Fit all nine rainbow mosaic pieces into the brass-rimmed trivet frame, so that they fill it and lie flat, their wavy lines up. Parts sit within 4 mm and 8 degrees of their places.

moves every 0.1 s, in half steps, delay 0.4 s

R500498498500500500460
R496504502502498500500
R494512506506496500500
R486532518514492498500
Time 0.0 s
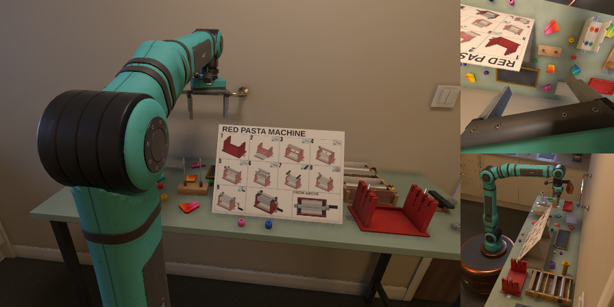C524 R483557452500600500404500471110

R478554532522486496500
R467578546530480496500
R459596557536474494500
R455606563536472494500
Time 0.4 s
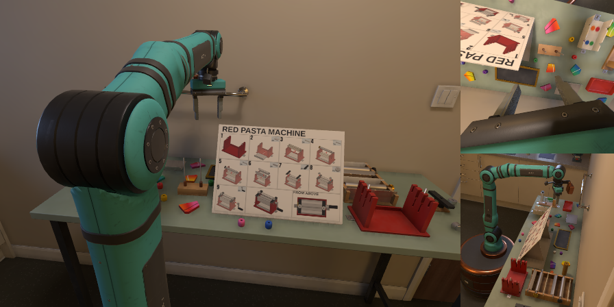C524 R483558453500600502405500470070

R455612567534470494500
R457612571528470496500
R459612575522470500500
R463610582514470504500
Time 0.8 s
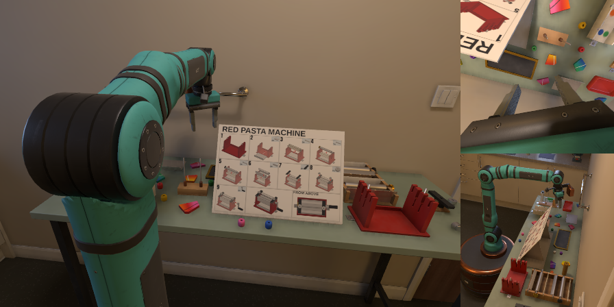C524 R478571461501598518409509460070

R465608586506468510500
R471600588500468518500
R475592588494468524500
R483580578492474526500
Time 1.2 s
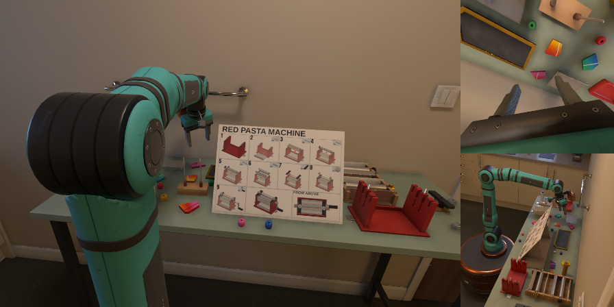C524 R471590473499595532417517447070

R487570560492480522500
R493556538494486516500
R494540520
R496524508
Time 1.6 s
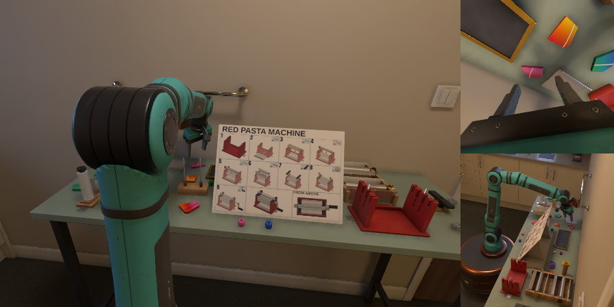C524 R466607488484594530427509433070

R498510500
hold
R500500498
hold
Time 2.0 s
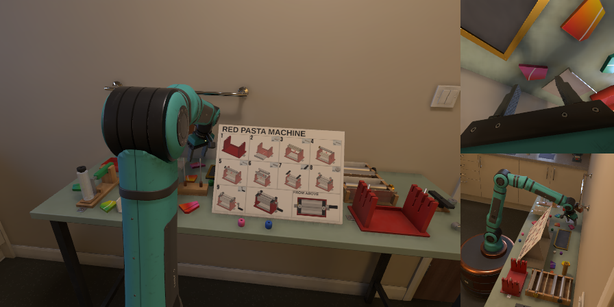C524 R465616495474593525432500427070

hold
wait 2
R498494496
hold
hold
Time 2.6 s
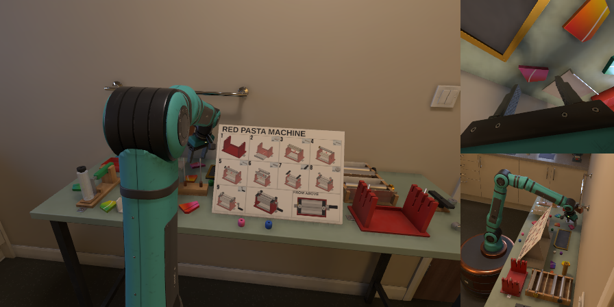C524 R465618495474593525432500427070

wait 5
R498508498
R498520498
R498530498500502502500
R498530500
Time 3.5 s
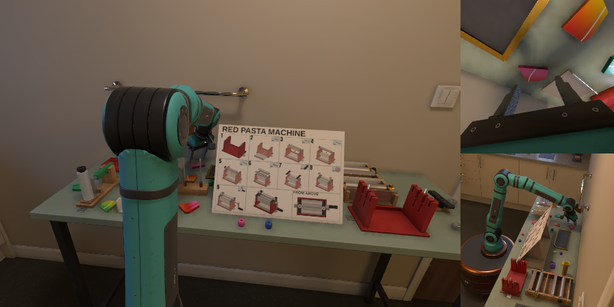C524 R465617494474593525432500427070

R500526498
R500520498
hold
hold
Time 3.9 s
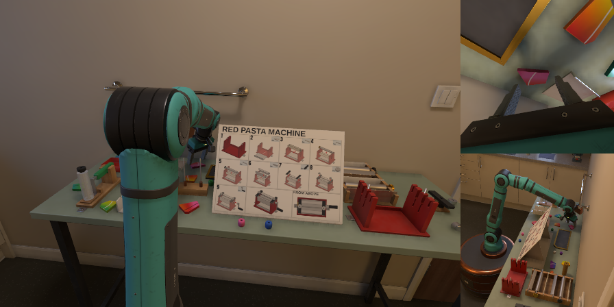C524 R465621495473593525431500427070

R498498498
R498498498
hold
hold
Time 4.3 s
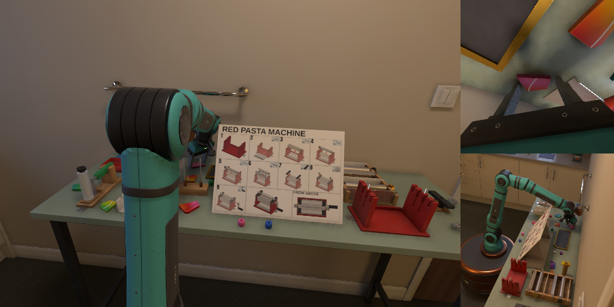C524 R465624495473593525431499427070

R500498498502500500496
hold
R500498498500500500496
hold
R498498498500500500496
hold
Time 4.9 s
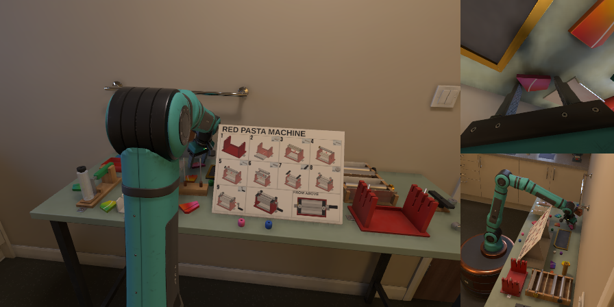C524 R465625495473593525431500427066

R498496498500500500496
hold
hold
hold
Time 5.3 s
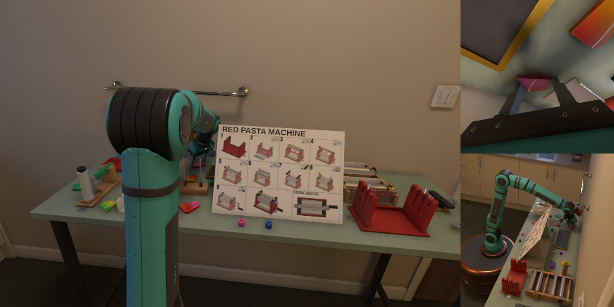C524 R465625495473593525431499427059

R500486496
R500472494500504500500
R502448488500510498500
R506428478500522498500
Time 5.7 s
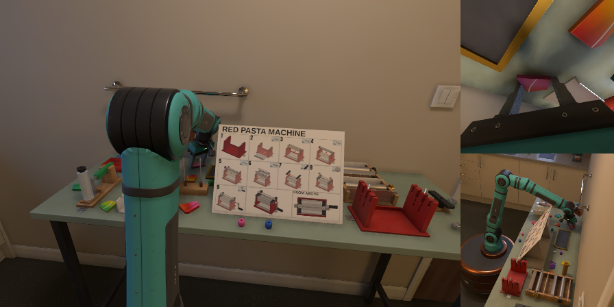C524 R465625495473593525431499427058

R515414462500542496500
R525410448500562496506
R531422448498576498500
R533442456496582500500
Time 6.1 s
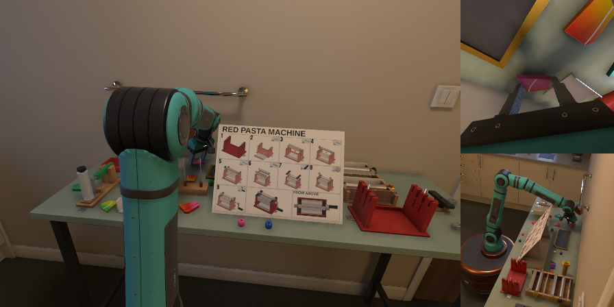C524 R465620494474593525429499430058

R532468470494584504500
R530486480494586504500
R532496486494586506500
R532502490494586506500
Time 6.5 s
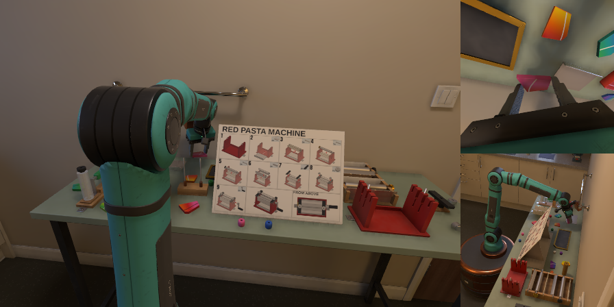C524 R469606486485594532409500458058

R532506494494586504500
R532510496496586504500
R532512500496586502500
R532516500498588500500
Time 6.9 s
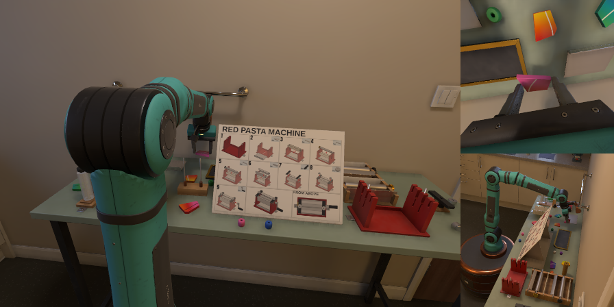C524 R475604483498595532400496506058

R532520504498588496500
R530526504498586492500
R528530506498580488500
R526532504500574486500
